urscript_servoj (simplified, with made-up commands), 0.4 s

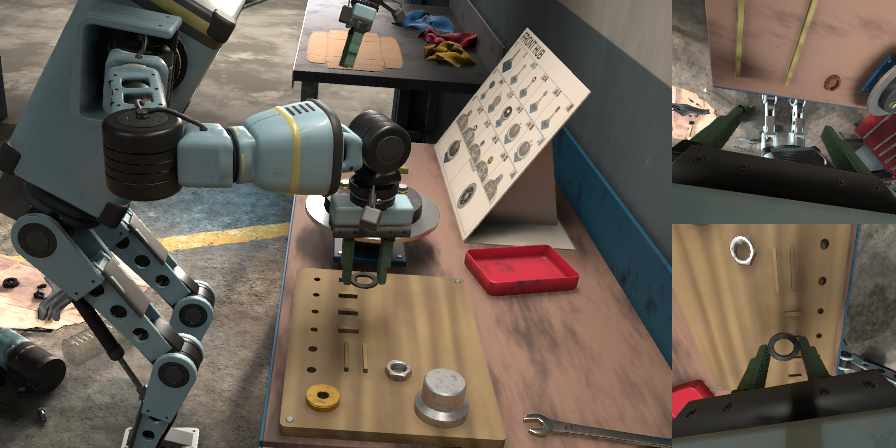R joints 112 82 -83 105 -91 91 -75, 439 -487 81, 0 0 -100, -99 -14 0, 41. L joints 132 56 -88 110 -57 94 -121, 419 226 209, -24 -27 -93, 5 -96 27, 110. Torso joints 381. Base. Camera 346 -1474 654, 4 89 -45, 100 -1 7
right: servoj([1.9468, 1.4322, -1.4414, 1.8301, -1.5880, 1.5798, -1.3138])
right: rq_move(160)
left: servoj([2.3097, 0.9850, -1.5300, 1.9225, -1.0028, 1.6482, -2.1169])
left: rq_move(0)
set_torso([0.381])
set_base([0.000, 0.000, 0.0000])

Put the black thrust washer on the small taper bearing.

right: servoj([2.0200, 1.2764, -1.4023, 1.9598, -1.5389, 1.6839, -1.0271])
right: rq_move(170)
left: servoj([2.3136, 0.9852, -1.5273, 1.9220, -1.0003, 1.6508, -2.1156])
set_torso([0.380])
set_base([0.000, 0.000, -0.0001])
